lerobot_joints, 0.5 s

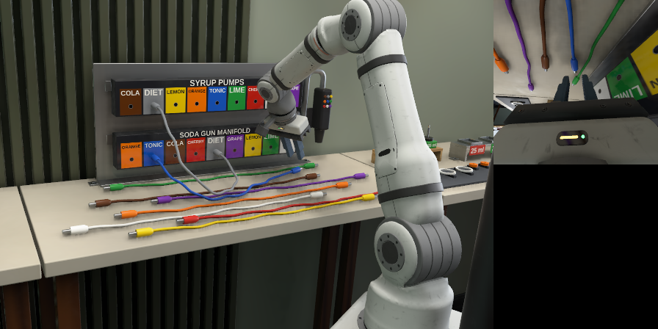R joints 29 21 99 -36 52 86, 502 -362 58, -5 -50 -87, 100 -9 -1, 24. Torso joints 278. Base. Camera -145 845 421, 53 -80 -28, -82 -57 5
{"j1.pos": 28.9, "j2.pos": 21.2, "j3.pos": 99.4, "j4.pos": -35.5, "j5.pos": 52.3, "j6.pos": 86.4, "grip.pos": 22, "t1.pos": 278.2, "forward.pos": 0.0, "left.pos": 0.0, "turn_left.pos": 0.0}

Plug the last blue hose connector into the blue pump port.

{"j1.pos": 28.9, "j2.pos": 23.9, "j3.pos": 102.4, "j4.pos": -38.5, "j5.pos": 47.7, "j6.pos": 90.8, "grip.pos": 22, "t1.pos": 278.2, "forward.pos": 0.1, "left.pos": 0.0, "turn_left.pos": 0.0}
